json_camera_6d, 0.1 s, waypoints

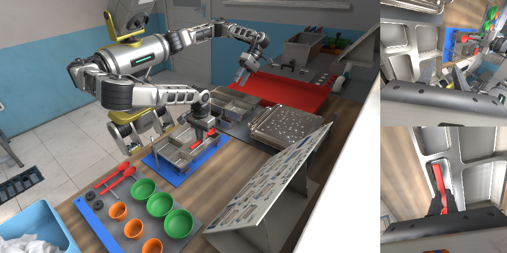R 46 50 858, 6 79 61, -74 -38 56, 13. L 231 -212 971, -45 87 17, -65 -19 -73, 44. Base. Camera 1448, -7 -79 -61
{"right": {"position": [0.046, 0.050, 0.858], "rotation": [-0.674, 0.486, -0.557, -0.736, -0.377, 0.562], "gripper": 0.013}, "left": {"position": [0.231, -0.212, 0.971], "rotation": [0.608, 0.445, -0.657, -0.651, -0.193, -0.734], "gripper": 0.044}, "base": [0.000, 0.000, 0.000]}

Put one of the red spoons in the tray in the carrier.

{"right": {"position": [0.047, 0.064, 0.870], "rotation": [-0.669, 0.490, -0.559, -0.740, -0.368, 0.563], "gripper": 0.000}, "left": {"position": [0.231, -0.211, 0.971], "rotation": [0.608, 0.446, -0.657, -0.652, -0.193, -0.734], "gripper": 0.044}, "base": [0.000, 0.000, 0.000]}
